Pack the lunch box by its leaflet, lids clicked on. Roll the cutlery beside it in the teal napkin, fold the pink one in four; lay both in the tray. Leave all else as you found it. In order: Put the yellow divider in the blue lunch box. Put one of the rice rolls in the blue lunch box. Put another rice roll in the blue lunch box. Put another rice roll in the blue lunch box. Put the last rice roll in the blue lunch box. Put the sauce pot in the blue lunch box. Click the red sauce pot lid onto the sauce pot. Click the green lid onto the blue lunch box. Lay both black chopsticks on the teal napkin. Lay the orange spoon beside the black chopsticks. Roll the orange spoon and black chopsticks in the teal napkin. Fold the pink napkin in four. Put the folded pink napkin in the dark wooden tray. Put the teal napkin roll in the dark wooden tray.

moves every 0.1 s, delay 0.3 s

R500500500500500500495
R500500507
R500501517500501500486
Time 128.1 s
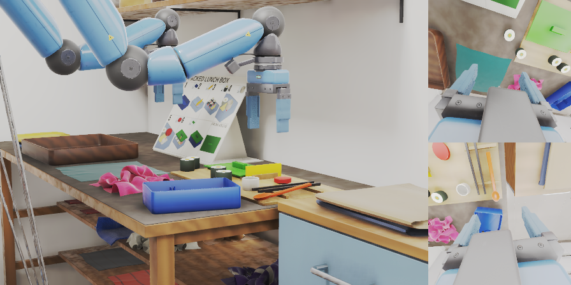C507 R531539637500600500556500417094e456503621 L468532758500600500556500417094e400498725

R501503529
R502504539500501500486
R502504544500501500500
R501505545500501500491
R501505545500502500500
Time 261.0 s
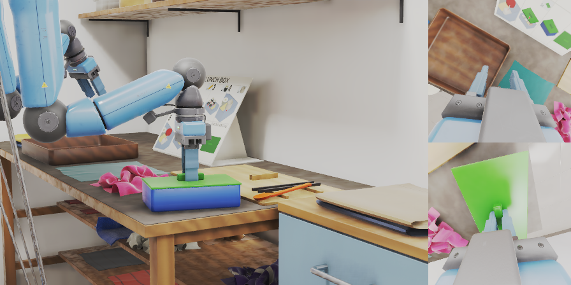C507 R488567634500600500527500404015e414530612 L411530797535585540575500434050e360528716

hold
hold
hold
R500500500500500501515
hold
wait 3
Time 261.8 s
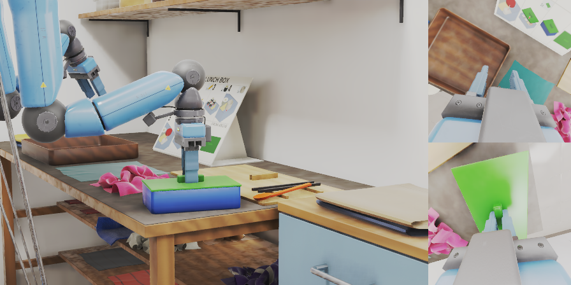C507 R488567634500600500527500404015e413530612 L411530796535585540575500434050e360528716

hold
hold
hold
R500495500500500499500
R502490501500500498500
R509487504501499497500
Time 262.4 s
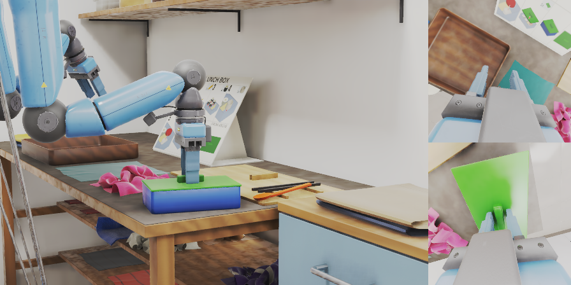C507 R488567634500600500527500404030e414530612 L411530797535585540575500434050e360528716

R517487509501498498504
R528492515500497500500
R536498519500496501507
R539501521500495501500
R539501521499495501503
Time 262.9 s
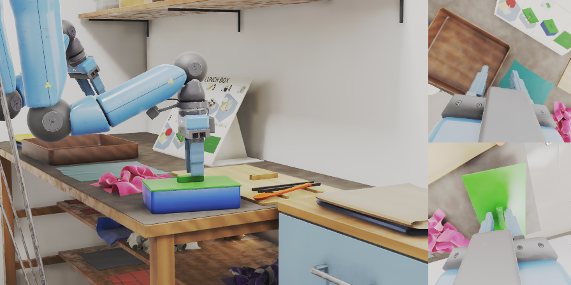C507 R491562636503600501528500404030e417530613 L410530796535585540575500434050e360528716

R539500520499496501500
R539500520500496501500
R539501520500495500500
R539502520500495500504
R539503521500495500500
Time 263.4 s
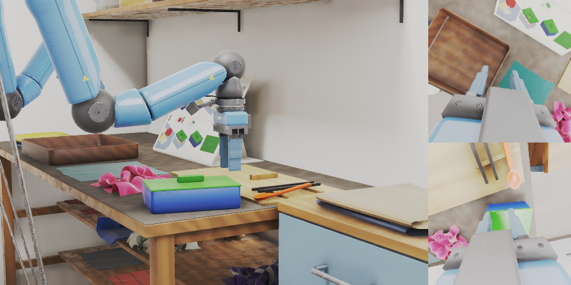C507 R513562647501600500536500407039e440525621 L411530797535585540575500434050e360528716

R539504521501495499500
R538505520501495499500
R534507518500496499500
R522513512
R509517505500499499500
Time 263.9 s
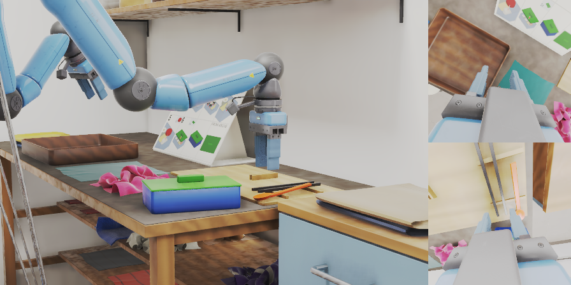C507 R535564658500600500545500411043e460514630 L411530797535585540575500434050e360528716

R502515501
R499511499
R499506499
hold
hold
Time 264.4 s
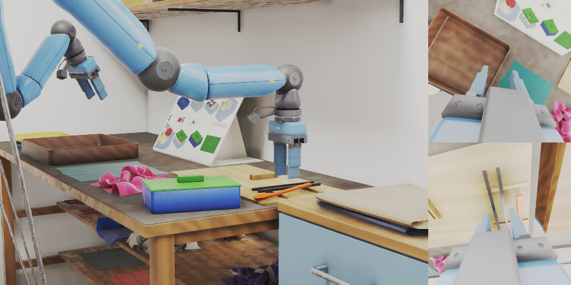C507 R545571664500600500549500413043e471504635 L411530797535585540575500434050e360528716

hold
R500502500
R500506500
R500509500
R499510499
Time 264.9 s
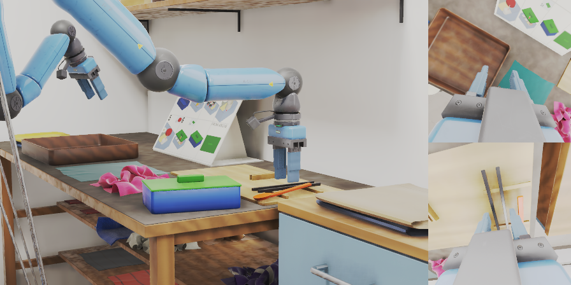C507 R545573663500600500548500413043e470505634 L411530797535585540575500434050e360528716

R500508500
R500506500
hold
hold
hold
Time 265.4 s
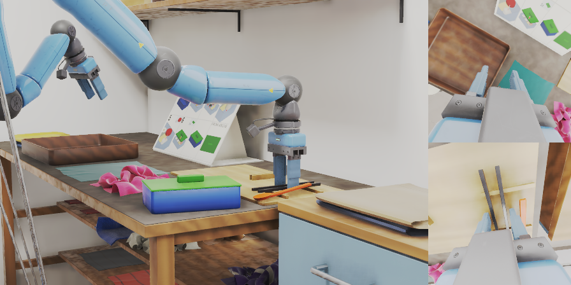C507 R545578663500600500548500413043e471504635 L411530797535585540575500434050e360528716

hold
R500500500500500500495
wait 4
R500500500500500500496
hold
hold
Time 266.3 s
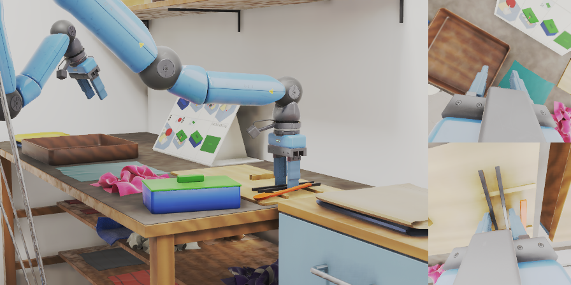C507 R545578663500600500548500413038e471504635 L411530797535585540575500434050e360528716

R500499500500500500495
hold
R500499499500500500495
hold
R499500500500500500495
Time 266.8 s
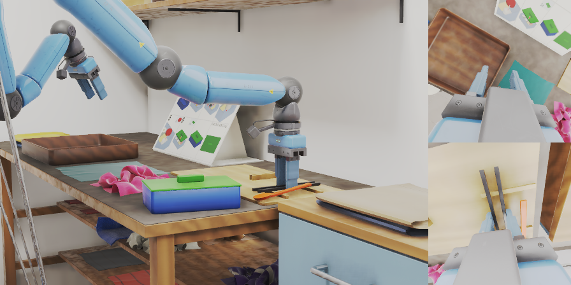C507 R545578663500600500548500413029e472504635 L411530797535585540575500434050e360528716

hold
R500500500
R500500500500500500495
hold
R500500500500500500496
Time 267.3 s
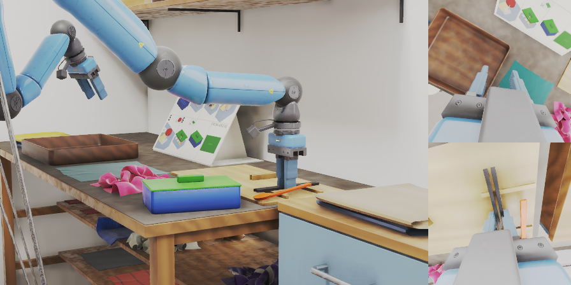C507 R545578663500600500548499413019e471504635 L411530797535585540575500434050e360528716

hold
hold
hold
R500499500500500500505
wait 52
R500498500
R500495500
R499492499
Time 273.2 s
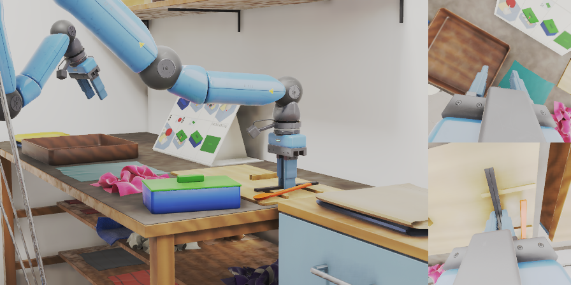C507 R545578663500600500549499413013e472504635 L411530797535585540575500434050e360528716

R497490499
R493487498
R488484497
R484483495
R482484495
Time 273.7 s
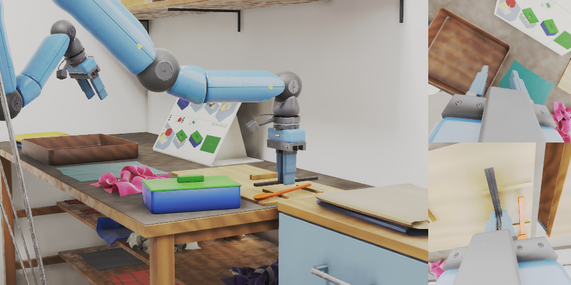C507 R544574663501600500548499413013e470505634 L411530797535585540575500434050e360528716

R486487496
R491491497
R495496498
hold
hold
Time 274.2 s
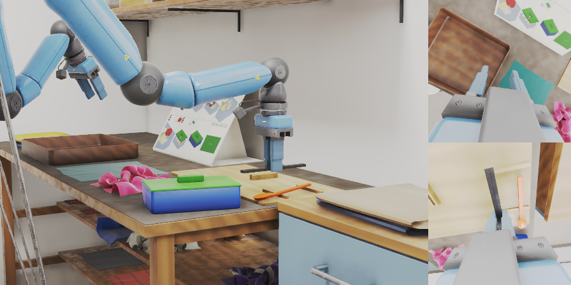C507 R536565661501600500548499413013e462512632 L410530796535585540575500434050e360528716

hold
R500499500
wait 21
B500503500
B500511500
B500524500
R499498502500500500500 B500537499
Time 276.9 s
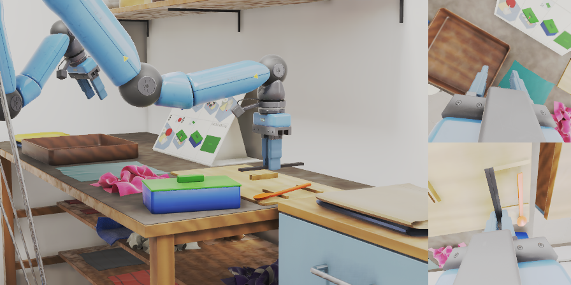C507 R535565661500600500549499413013e461513631 L411530797535585540575500434050e360528716

B500546499
B500551499
R498499502 B500551500
B500548499
B500540499
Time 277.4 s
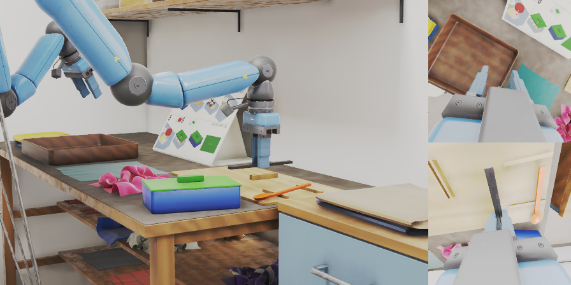C507 R528565672500600500548500412013e453513643 L403530808535585540575501434050e352528729

B500529499
B500516500
hold
hold
B500500500
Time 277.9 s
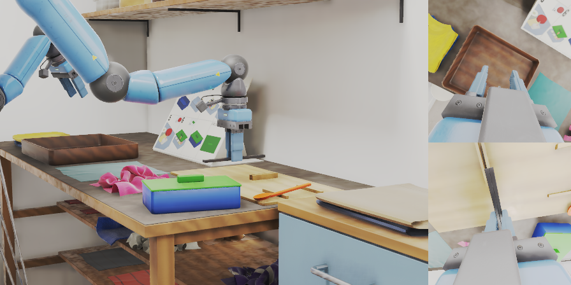C507 R513565693500600500548499412013e440513663 L389530830535585540575500434050e339528749

hold
hold
hold
hold
hold
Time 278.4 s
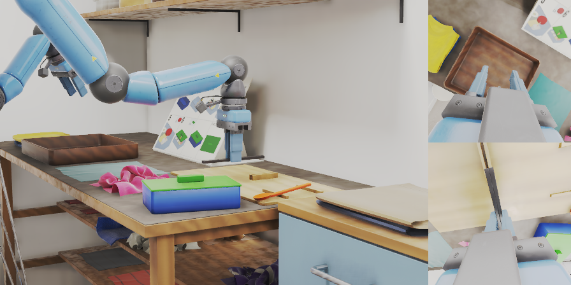C507 R514565693500600500548500412013e439513664 L389530829535585540575501434050e338528750

hold
hold
hold
hold
hold
